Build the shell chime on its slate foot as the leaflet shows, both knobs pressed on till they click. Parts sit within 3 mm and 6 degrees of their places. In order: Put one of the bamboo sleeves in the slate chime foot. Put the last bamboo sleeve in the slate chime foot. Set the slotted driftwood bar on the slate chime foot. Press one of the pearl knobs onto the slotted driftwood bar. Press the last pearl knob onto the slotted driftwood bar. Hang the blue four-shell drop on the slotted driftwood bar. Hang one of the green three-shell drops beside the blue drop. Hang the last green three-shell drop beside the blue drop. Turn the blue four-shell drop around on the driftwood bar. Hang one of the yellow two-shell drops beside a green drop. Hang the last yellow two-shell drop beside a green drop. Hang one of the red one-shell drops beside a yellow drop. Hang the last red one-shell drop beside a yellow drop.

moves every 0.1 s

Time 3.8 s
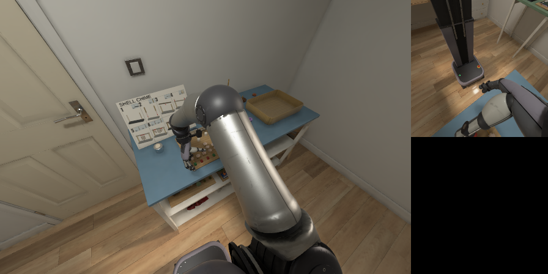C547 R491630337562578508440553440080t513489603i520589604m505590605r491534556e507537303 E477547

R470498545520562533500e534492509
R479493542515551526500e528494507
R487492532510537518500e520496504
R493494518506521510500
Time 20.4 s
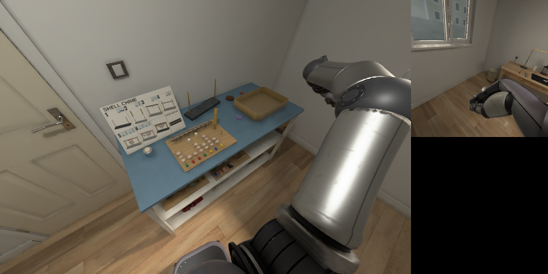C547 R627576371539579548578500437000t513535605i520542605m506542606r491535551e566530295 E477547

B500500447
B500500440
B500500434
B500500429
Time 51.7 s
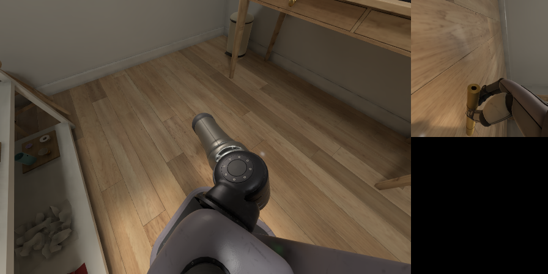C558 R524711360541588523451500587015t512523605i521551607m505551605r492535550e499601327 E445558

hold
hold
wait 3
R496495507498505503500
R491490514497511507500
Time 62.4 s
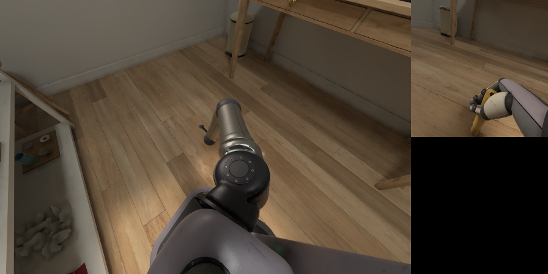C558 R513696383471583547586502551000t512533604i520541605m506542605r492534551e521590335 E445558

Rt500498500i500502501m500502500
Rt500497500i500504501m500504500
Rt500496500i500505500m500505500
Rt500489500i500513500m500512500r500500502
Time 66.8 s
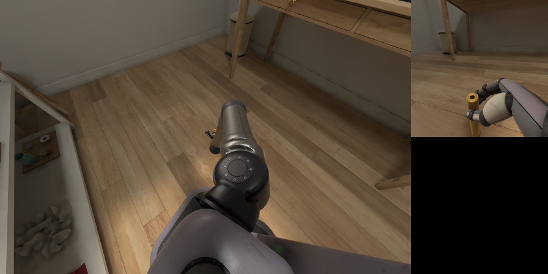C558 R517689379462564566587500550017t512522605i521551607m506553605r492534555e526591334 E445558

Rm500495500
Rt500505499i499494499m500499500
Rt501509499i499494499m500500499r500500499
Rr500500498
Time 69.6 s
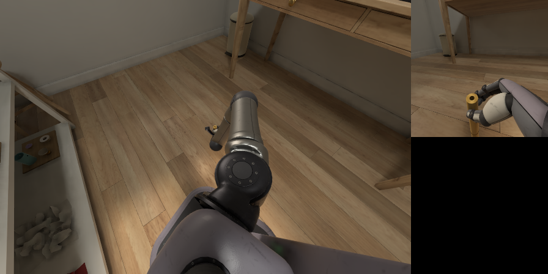C558 R517679378462564566587500550015t512522605i521550606m506551605r492534551e533582335 E445558

hold
hold
R500498502
R501496506500501500500
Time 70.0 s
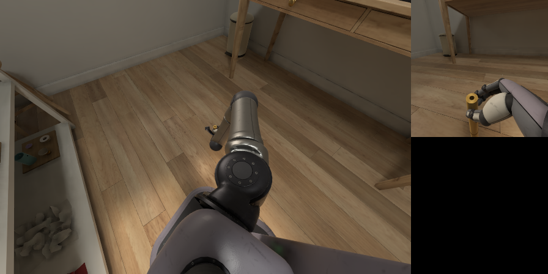C558 R517679379462564566587500550015t513522605i521550606m506551605r492534551e533582335 E445558

R502492510499502500500e498492502
R503488515499504500500e495488503
R504484520499505500500e493483504
R507479524499506501500e497479503
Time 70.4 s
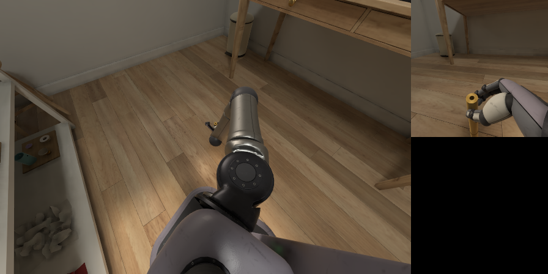C558 R518676384464565567589501546015t513522605i521550606m506551605r492534551e532579336 E445558

R510475527499507501500e497476503
R513471528499508501500e501474502
R514468529499509500500
R517464529499510500500
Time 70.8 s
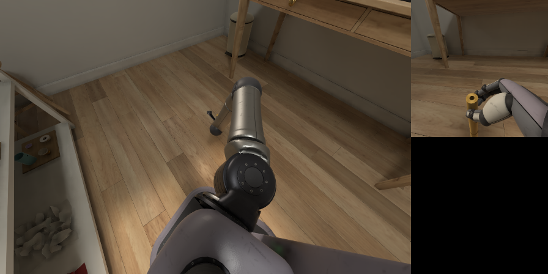C558 R523666394470566569592502538015t513522605i521550606m506551605r492534551e533571336 E445558

R519462528498511500500e500470499
R521461526498511501500e494467499
R523458525499512500500e491465498
R526457523499512501500e498468496
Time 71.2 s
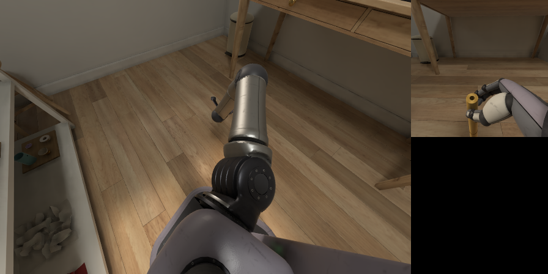C558 R530654402478567571596504526015t513522605i521550606m506551605r492534551e533560336 E445558

R527459520499512500500e500472495
R526462517499511501500e502475494
R523468513499510500500e502481495
R518475509500508500500
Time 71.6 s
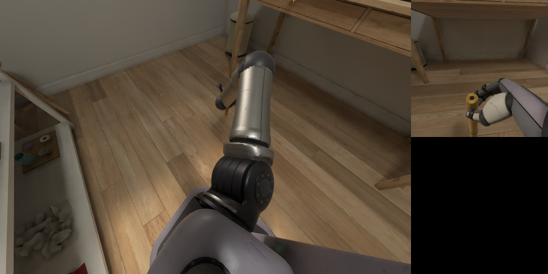C558 R539642408486568572599505514015t513522605i521550606m506551605r492534551e533551334 E445558

R512483505500505500500
hold
hold
hold
hold
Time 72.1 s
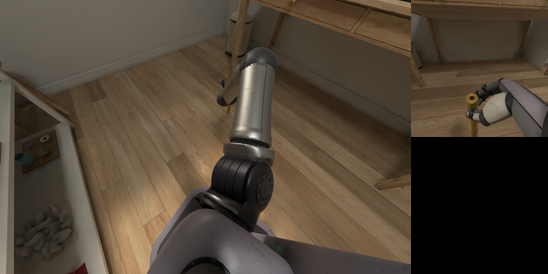C558 R541639409489568572599505511015t513522605i521550606m506551605r492534551e534549333 E445558

hold
hold
R499499499
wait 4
R500496499
R500493499e500495500
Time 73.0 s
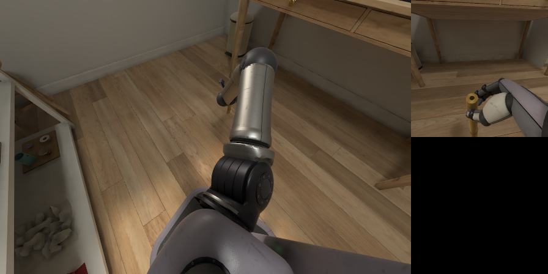C558 R541639409489568572599505511015t513522605i521550606m506551605r492534551e534549333 E445558

R500489500e500491500
R500485500e501487501
R500481500e501483501
R500477499e501479500
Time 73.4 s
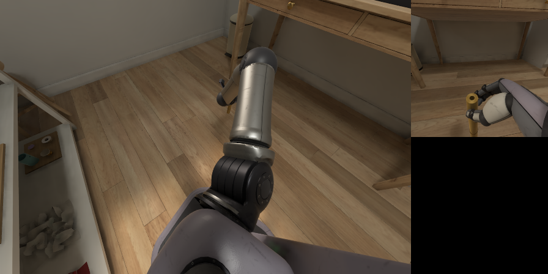C558 R541639409489568572599505511015t513522605i521550606m506551605r492534551e534549333 E445558

R500473499e500476500
R500470499e499472499
R500467500e499470499
R500469500e499472500
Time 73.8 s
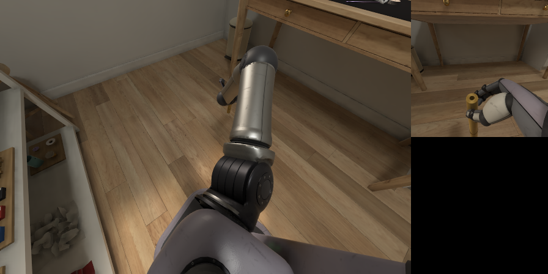C558 R541638409489568572599505511015t513522605i521550606m506551605r492534551e533547333 E445558

R499471500e500473500
R500473499e500474500
R500473499e500474500
R500472499e500474500
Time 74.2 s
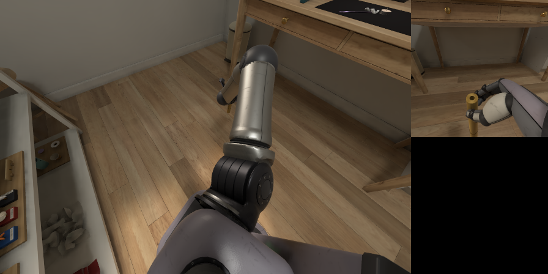C558 R541637409489568572599505511015t513522605i521550606m506551605r492534551e533547332 E445558

R499473500e500475500
R500474500e500476500
R500475500e500477500
R500476499e501478501
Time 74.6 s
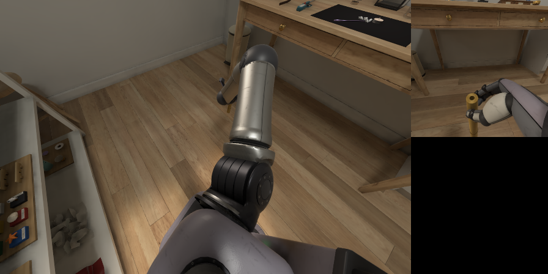C558 R541637409489568572599505511015t513522605i521550606m506551605r492534551e533547332 E445558

R500474499e501476501
R500472499e501474501
R500470500e500472500
R499471500e500473500
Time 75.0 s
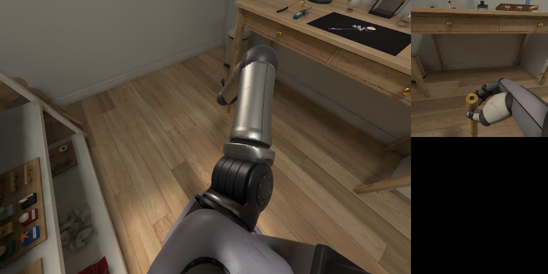C558 R541638409489568572599505511015t513522605i521550606m506551605r492534551e533547333 E445558

R499472500e500474500
R500472499e500474500
R500473499e500474500
R500473499e500474500
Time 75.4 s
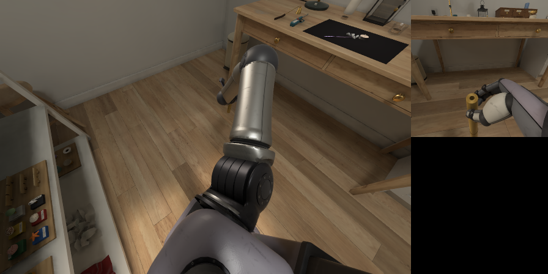C558 R541637409489568572599505511015t513522605i521550606m506551605r492534551e533547332 E445558

R500473499e500475500
R500475500e500477500
R500476500e500478501
R500474500e500476501
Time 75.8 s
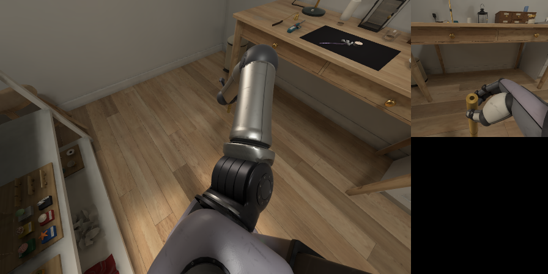C558 R541637409489568572599505511015t513522605i521550606m506551605r492534551e533547332 E445558

R500472499e501473500
R499471499e501473500
R499471499e500473500
R499473499e500474500
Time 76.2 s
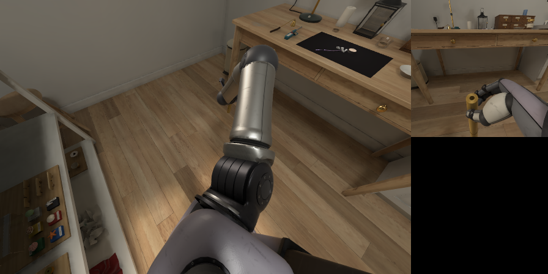C558 R541637409489568572599505511015t513522605i521550606m506551605r492534551e533547332 E445558

R500472499e500474500
R500474499e501475500
R500473500e501475500
R500473500e500475500
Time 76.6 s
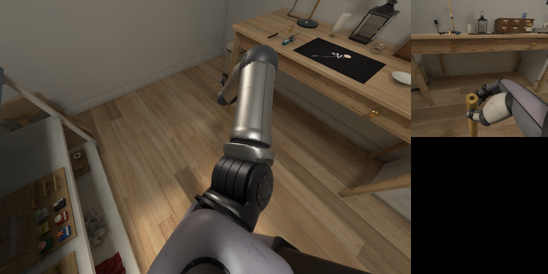C558 R541637409489568572599505511015t513522605i521550606m506551605r492534551e533547332 E445558

R500473499e500475500
R500474499e500476500
R499475499e500477500
R500476499e500478501
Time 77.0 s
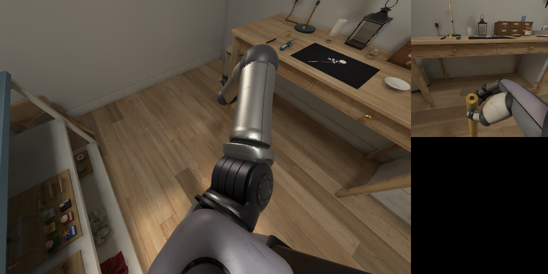C558 R541637409489568572599505511015t513522605i521550606m506551605r492534551e533547332 E445558

R499475499e500476501
R500472499e500474501
R500471499e501473500
R500472500e501475500
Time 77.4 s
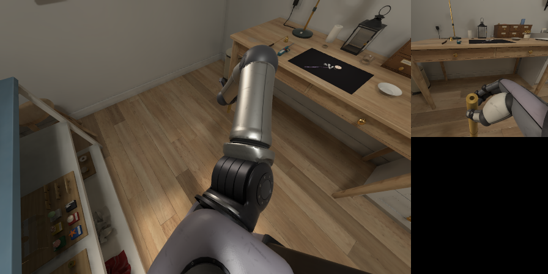C558 R541637408489568572599505511015t513522605i521550606m506551605r492534551e533547332 E445558

R499476500e501478501
R500480499e501481502
R500484499e501485502
R500488499
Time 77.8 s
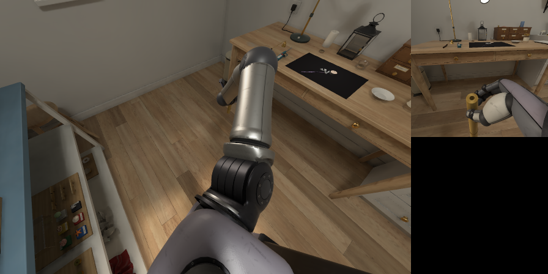C558 R541639409489568572599505511015t513522605i521550606m506551605r492534551e533548333 E445558

hold
hold
hold
hold
R499497499
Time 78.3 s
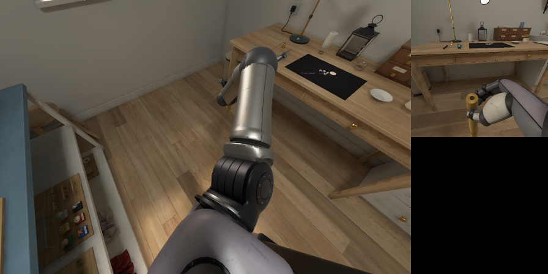C558 R541639409489568572599505511015t513522605i521550606m506551605r492534551e533548333 E445558

R499494499e500496501
R500488499e500490501
R500481499e501483501
R500475499e501477500
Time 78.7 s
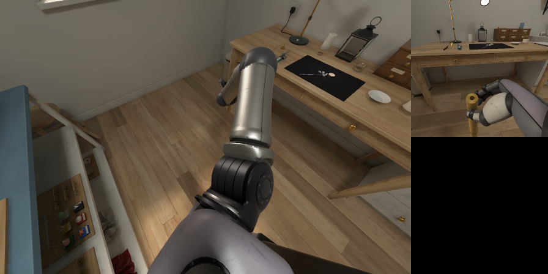C558 R541639408489568572599505511015t513522605i521550606m506551605r492534551e533549333 E445558

R500468499e500471499
R500466499e499469499
R499467499e499470499
R499471499e500473500
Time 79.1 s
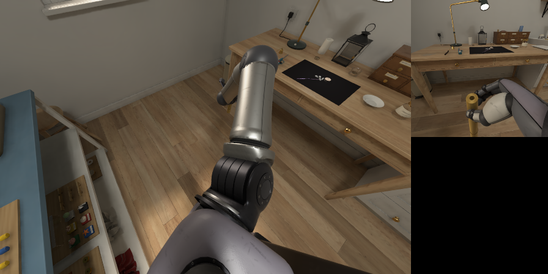C558 R541637409489568572599505511015t513522605i521550606m506551605r492534551e533547332 E445558

R499471499e500473500
R500472499e500474500
R500473499e500475500
R500475499e500477501
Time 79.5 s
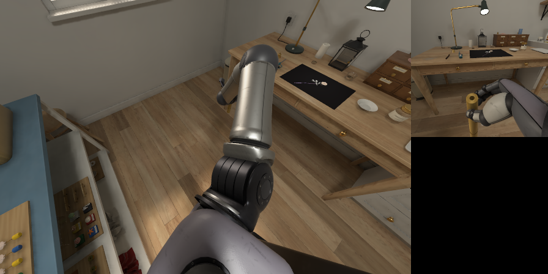C558 R541637408489568572599505511015t513522605i521550606m506551605r492534551e533547332 E445558

R500473500e500475500
R500474500e501476500
R499475499e501477500
R499475499e501477501
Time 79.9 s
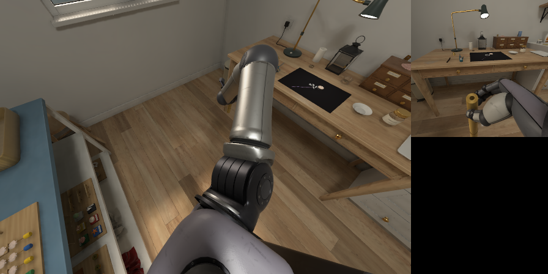C558 R541637409489568572599505511015t513522605i521550606m506551605r492534551e533547332 E445558

R499473499e500475501
R500471499e500473501
R500471499e500473501
R500475499e501476501
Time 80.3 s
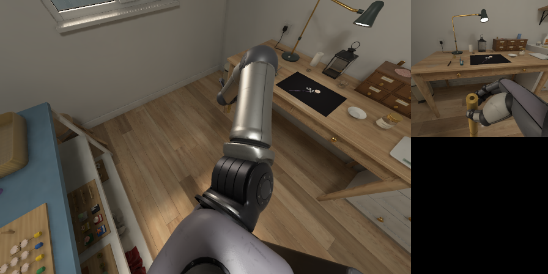C558 R541638409489568572599505511015t513522605i521550606m506551605r492534551e533547332 E445558

R500481499e501482502
R500488499e501489501
hold
hold
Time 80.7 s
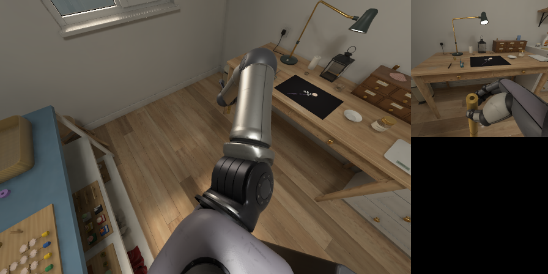C558 R541639409489568572599505511015t513522605i521550606m506551605r492534551e533549333 E445558

hold
R514481498
R531464498
R543450498
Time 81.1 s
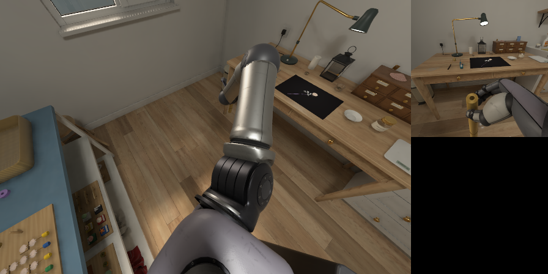C558 R545635408488568572599505511015t513522605i521550606m506551605r492534551e534545331 E445558

R547445498500501500500e492460483
R545442500500504500500e483463484
R542440502501508499500
R538438504501513498500
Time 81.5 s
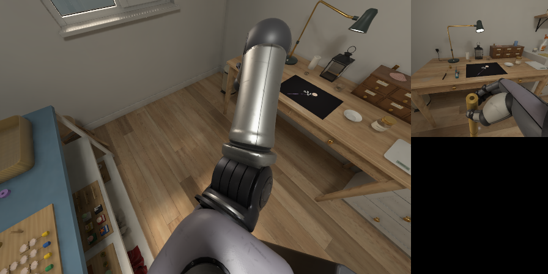C558 R560617409491568573600505508015t513522605i521550606m506551605r492534551e530532326 E445558

R535436505502518497500e475481491
R531435506503520497500
R527434506502522497500
R525434504502523498500e508490491
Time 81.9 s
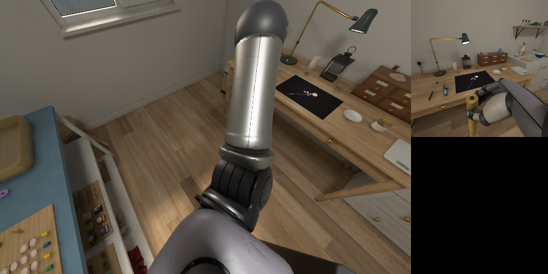C558 R572596411509566575599502487015t513522605i521550606m506551605r492534551e526526322 E445558

R523435501501523498500e507493493
R516437496501521498500e498494495
R509443493501519498500e493495496
R504460493501513499500e492497498
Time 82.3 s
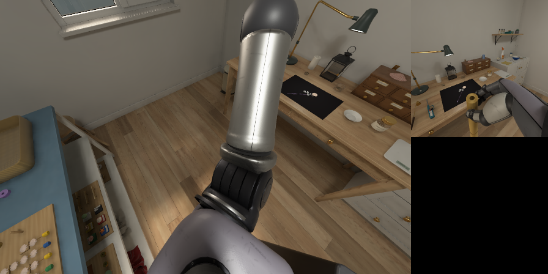C558 R579575411528565571593500463015t513522605i521550606m506551605r492534551e526523319 E445558

R501479495
R500492498
hold
hold
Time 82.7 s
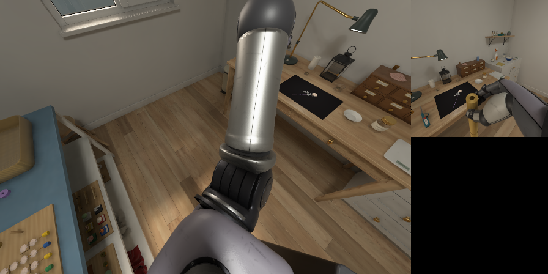C558 R580570410533564569590500457015t513522605i521550606m506551605r492534551e525522319 E445558

hold
hold
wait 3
B500499501
B500497504
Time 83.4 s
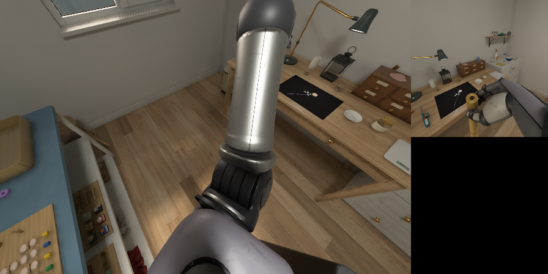C558 R580570410533564569590500457015t513522605i521550606m506551605r492534551e525522319 E445558

B501494508
R500499499 B501491512
B501488517
R499499499 B501485522
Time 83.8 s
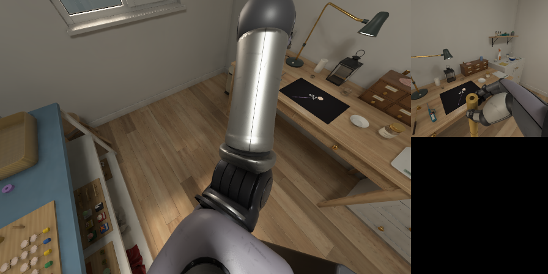C558 R580570410533564569590500457015t513522605i521550606m506551605r492534551e525522319 E445558

B502482526
B502479529
B503476533
B503473538
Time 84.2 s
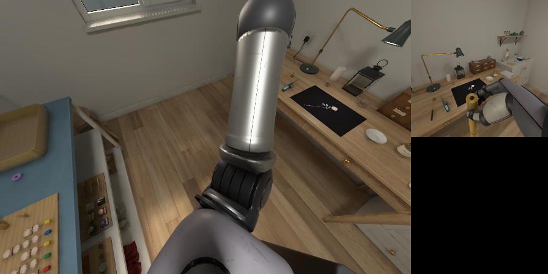C558 R580569410533564569590500457015t513522605i521550606m506551605r492534551e525522318 E445558

B504471542
B504468546
B505465549
B505463553
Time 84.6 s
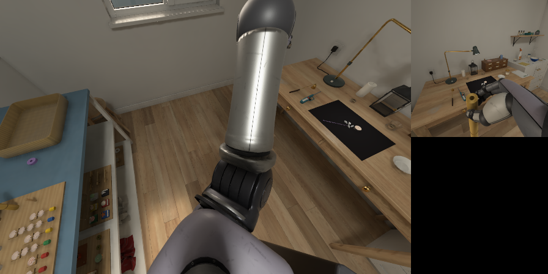C558 R580569410533564569590500457015t513522605i521550606m506551605r492534551e525522317 E445558

B505461557
B506458560
B506455563
B507454566
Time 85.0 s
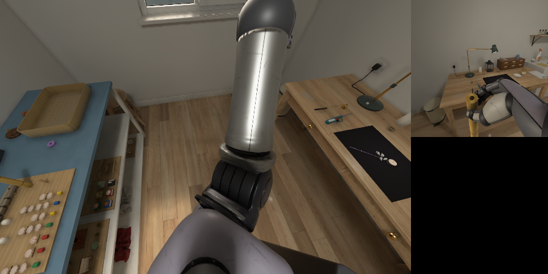C558 R580569410533564569590500457015t513522605i521550606m506551605r492534551e525522317 E445558

B507452569
B508450571
B508448574
B508446576
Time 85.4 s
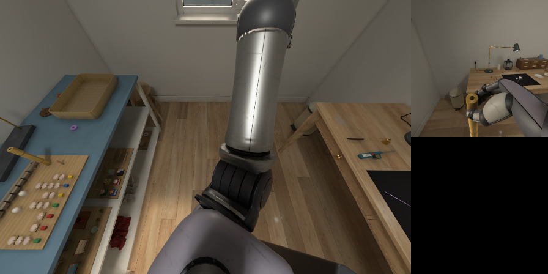C558 R580569410533564569590500457015t513522605i521550606m506551605r492534551e525522316 E445558

B508445579
B509444581
B509442582
B509441584
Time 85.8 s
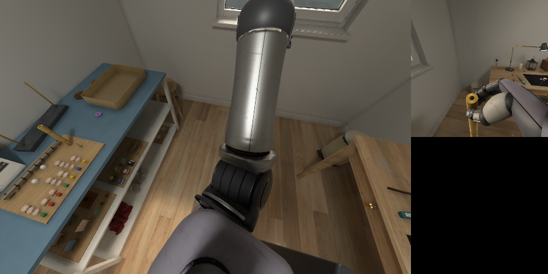C558 R580569410533564569590500457015t513522605i521550606m506551605r492534551e525522316 E445558

B510441585
B510440586
B510439587
B510438588
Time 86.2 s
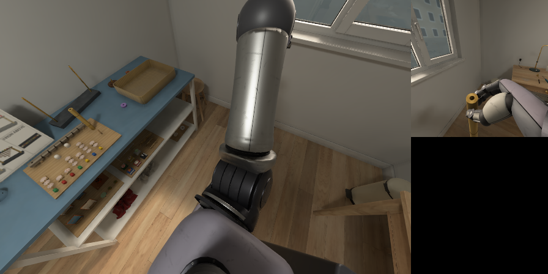C558 R580569410533564569590500457015t513522605i521550606m506551605r492534551e525522316 E445558

B511438589
B511438589
Rt501507498 B510438589
B510438589
